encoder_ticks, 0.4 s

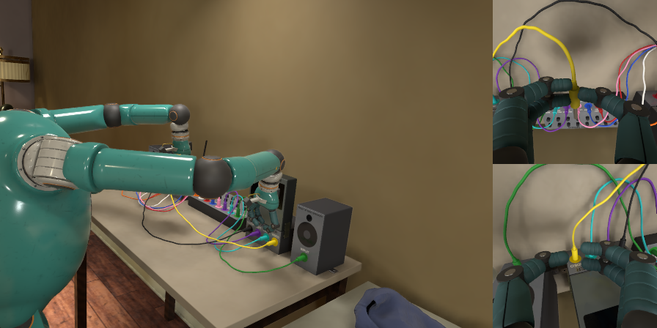R joints 79 66 -66 73 98 -75 -64, 579 -321 111, 16 20 -97, 3 98 21, 14, tips 0 -16 129, 12 15 131, -12 15 131. L joints 98 36 -68 85 89 -96 -24, 495 28 191, 11 1 -99, 7 100 2, 5, tips 0 12 128, 12 -11 130, -12 -11 130. Torso joints 485. Base. Camera -207 -1089 554, 66 72 -22, 75 -65 9
2941,2797,1295,2881,3165,1189,1315,14,0,-16,129,12,15,131,-12,15,131,3167,2456,1280,3019,3062,961,1771,5,0,12,128,12,-11,130,-12,-11,130,485,0,0,2048

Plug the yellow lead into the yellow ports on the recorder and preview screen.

2976,2925,1269,3106,3133,1137,1611,14,0,-16,130,12,15,131,-12,16,130,3165,2455,1279,3018,3062,962,1770,0,0,-4,117,12,2,123,-12,4,122,485,0,0,2048
